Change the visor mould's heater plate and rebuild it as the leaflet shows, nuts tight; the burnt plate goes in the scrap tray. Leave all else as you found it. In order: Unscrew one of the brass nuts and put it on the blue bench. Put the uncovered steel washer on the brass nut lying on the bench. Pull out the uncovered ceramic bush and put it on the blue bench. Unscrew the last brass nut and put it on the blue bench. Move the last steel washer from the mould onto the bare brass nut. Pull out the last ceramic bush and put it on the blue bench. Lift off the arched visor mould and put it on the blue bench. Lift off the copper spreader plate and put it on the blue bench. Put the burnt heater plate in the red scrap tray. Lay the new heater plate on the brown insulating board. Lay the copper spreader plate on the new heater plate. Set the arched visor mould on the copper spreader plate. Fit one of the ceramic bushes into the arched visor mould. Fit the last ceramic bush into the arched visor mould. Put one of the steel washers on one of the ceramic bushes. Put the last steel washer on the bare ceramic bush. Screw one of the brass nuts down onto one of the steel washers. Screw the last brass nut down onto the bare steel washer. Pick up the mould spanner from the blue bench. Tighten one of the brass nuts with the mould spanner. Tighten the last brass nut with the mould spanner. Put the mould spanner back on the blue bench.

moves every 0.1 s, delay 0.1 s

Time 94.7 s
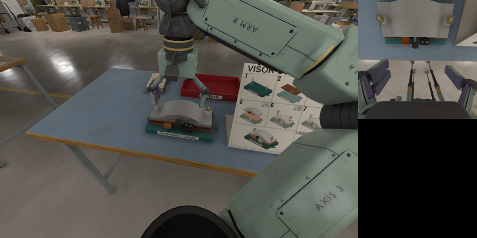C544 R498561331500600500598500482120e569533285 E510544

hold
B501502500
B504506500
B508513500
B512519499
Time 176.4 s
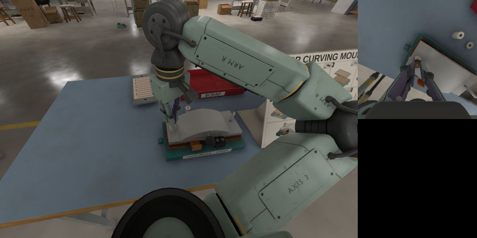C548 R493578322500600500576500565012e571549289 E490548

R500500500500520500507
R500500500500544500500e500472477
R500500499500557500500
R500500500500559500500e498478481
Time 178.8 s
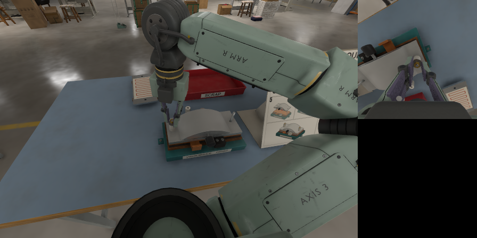C548 R493579322500600500403500524019e570539280 E490548

R501500500500558500500e500499499
R501500500500555500500e500500500
R500500500499536500500
R500500500500514500500
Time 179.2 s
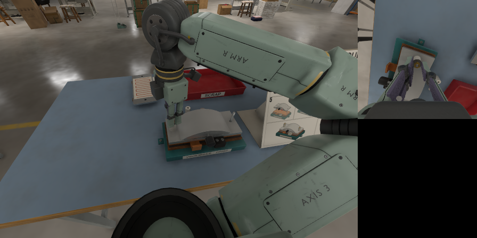C548 R493579322500600500451500587019e570539280 E490548

R500500500500503500500
hold
R500500500500496500487e501506505
R500500500500476500500
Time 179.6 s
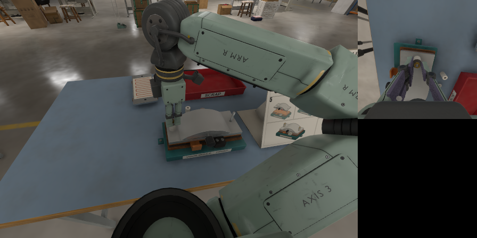C548 R493579322500600500471500596019e570538279 E490548

R500500500500455500500
R499500501500443500500e501520517
R499500500500442500500e500506506
R499500500500442500500e500498499
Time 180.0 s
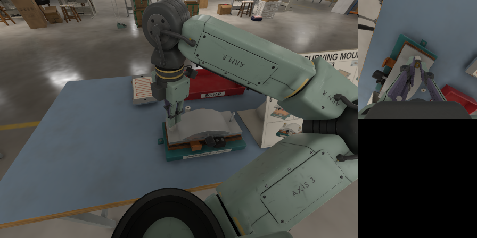C548 R493578322500600500427500568012e571546286 E490548

R499500500500440500500e501499499
R499500500501441500500e500498498
R499500500501441501500e500502501
R499500500500441501500e500501500
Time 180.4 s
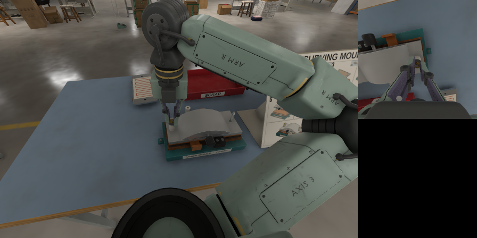C548 R493578322500600500400500492011e571546286 E490548

R499500500500440500500e500502502
R499500500500441500500e500499500
R499500500500441501500e500499499
R499500500500440501500e500500499
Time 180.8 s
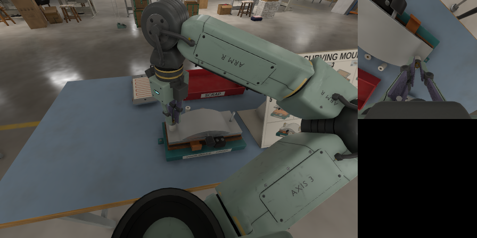C548 R493578322501600500439500421011e571546286 E490548

R499500500501440501500e500499498
R499500500501439500500e500497497
R499500500500440500500e501500500
R499500500500440500500e500501501
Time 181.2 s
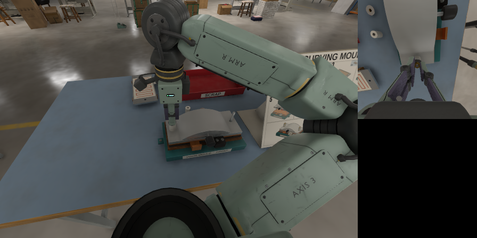C548 R493578322500600500507500400011e571545285 E490548

R500500500500440501500e501502500
R500500500500440501500e501501499
R499500500500440500500e500499499
R499500500500440500500e500500500
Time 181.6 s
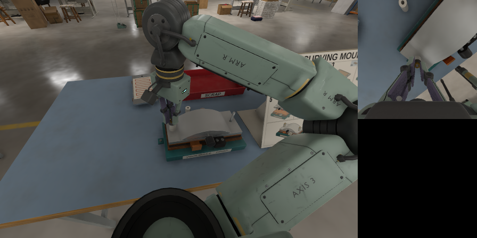C548 R493578322500600500579500439011e571546286 E490548

R499500500500440500500e500499499
R500500500500442500500e501502501
R500500500500445500500e501503502
R500499500500464500500e500502502
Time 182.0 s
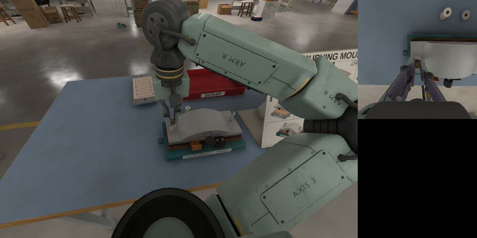C548 R493578322500600500596500529011e571546286 E490548

R500498500
hold
R500499500500500500500
hold
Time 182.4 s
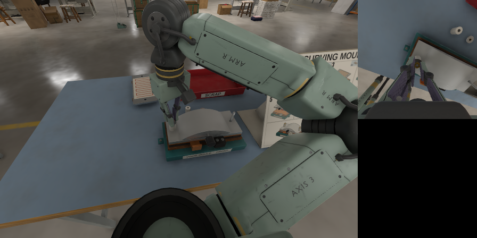C548 R493578322500600500582500557011e571546286 E490548

hold
R500496500
R499491500
R493485502500503500500
R485484504500507500500
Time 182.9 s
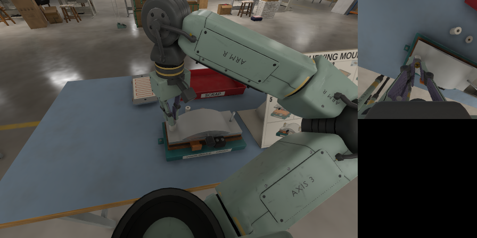C548 R493577322500600500582500557011e570545286 E490548

R471492507500514500500e481473510
R459504510500520500500e474472517
R455519512500521500500e473488530
R458532511500520501500e476509539
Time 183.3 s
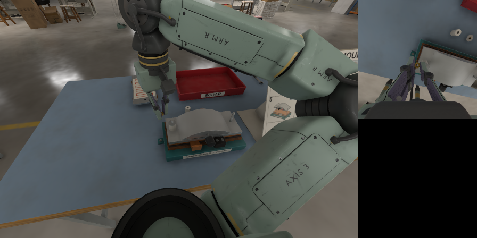C548 R485572324501600500589500545011e563536291 E490548

R467544509500516501500e484522537
R476551506500512501500
R486551503501506501500
R493547501501503501500
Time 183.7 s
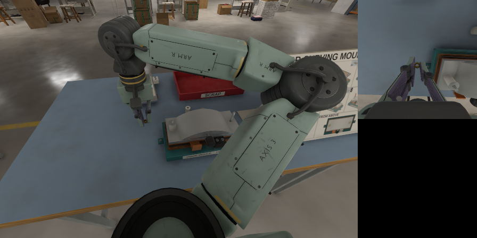C548 R469589328501600499598499520011e554541305 E490548

R497535500
R499522500
R500510499
hold
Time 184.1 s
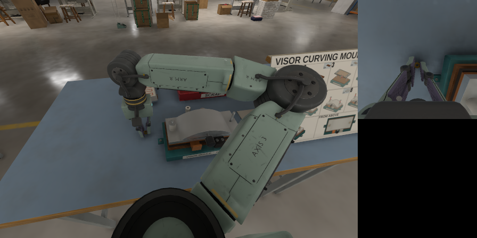C548 R467603329500600500599500517011e555546308 E490548

hold
hold
R500500500500500500510
hold
hold
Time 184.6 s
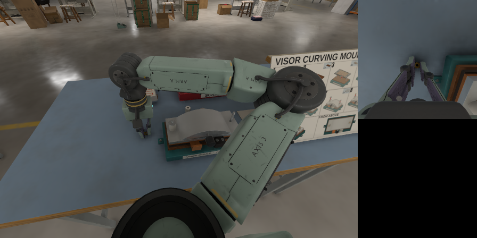C548 R467604329500600500599500517012e555547308 E490548

hold
hold
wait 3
R500495500
R500486500500500500517
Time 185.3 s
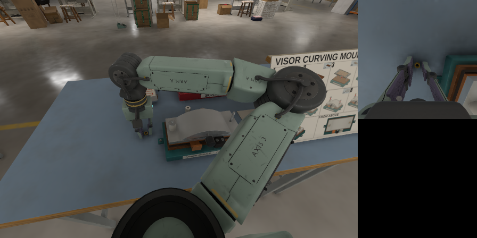C548 R467604329500600500599500517021e555547308 E490548

R502470500
R505456499
R512448497e504481484
R520448495
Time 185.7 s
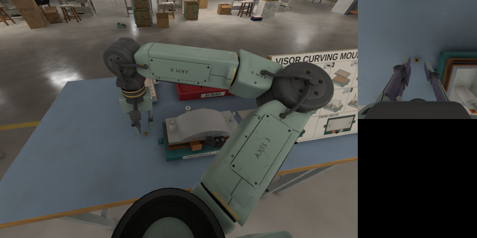C548 R468593328500600500599500517037e555543306 E490548

R531454492
R541463490
R547476488
R545490489e527513469
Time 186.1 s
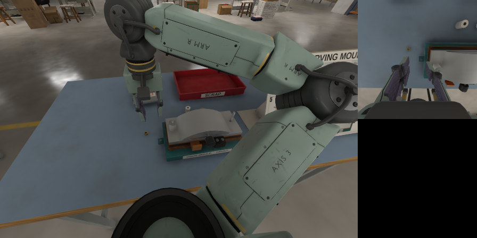C548 R479575326499600501599500517039e561539296 E490548

R534507491
R518520495
R507524499
R502521500e504502493
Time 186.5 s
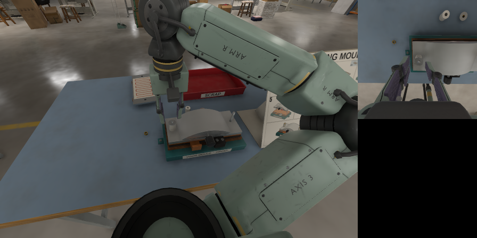C548 R493575322499600500599500517039e570546287 E490548

R500512500e502495493
hold
R500500500
R500501500500500500476
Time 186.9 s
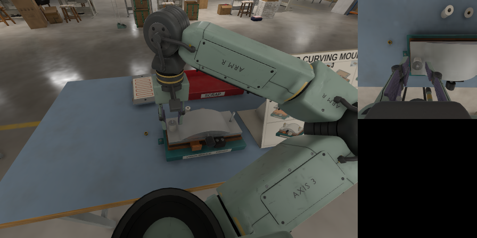C548 R493581322500600500599500517039e572546285 E490548

R500500500
hold
hold
hold
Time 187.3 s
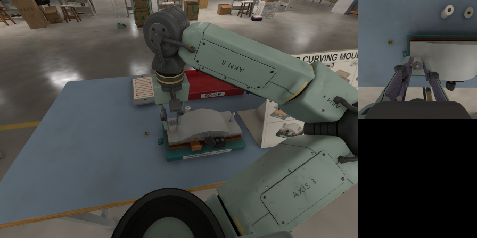C548 R493581322500600500599500517029e572546285 E490548

hold
hold
hold
R500489500
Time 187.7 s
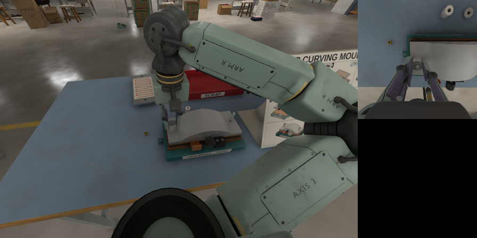C548 R493581322500600500599500517024e572546285 E490548

R499479500
R493475501
R485481504
R470492508e479481519
